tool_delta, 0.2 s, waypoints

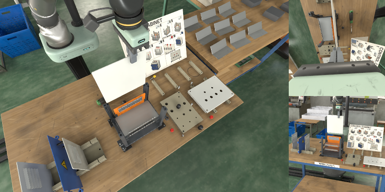R -31 335 315, 0 100 0, -53 0 85, 1. Base. Camera 750, 2 88 47, 100 -2 0

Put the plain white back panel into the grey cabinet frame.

R500500503500500500499 B500500500
